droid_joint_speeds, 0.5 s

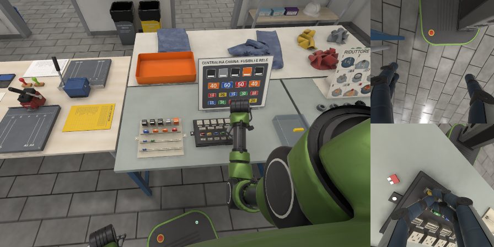R joints 27 5 101 -17 -87 -145, 442 -419 855, -15 22 -96, -41 87 26, 0, tips 0 -4 143, 12 7 146, -12 0 143. L joints 10 -38 111 -12 -108 -16, 129 253 720, 4 2 -100, -99 11 -4, 126, tips 0 75 145, 12 -74 147, -12 -74 147. Torso joints 662. Base. Head -21 56. Camera 98 -26 1655, 52 -20 -83, -35 -94 0

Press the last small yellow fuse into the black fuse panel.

[0.01, 0.01, -0.01, 0.00, 0.01, -0.01, 1.00, 0.000, 0.000, 0.000, 0.000, 0.000, 0.000, 0.000, 0.000, 0.000, 0.00, 0.00, 0.00, 0.00, 0.00, 0.00, 0.00, 0.000, 0.000, 0.000, 0.000, 0.000, 0.000, 0.000, 0.000, 0.000, 0.000, 0.000, 0.000, 0.000, 0.00, 0.00]
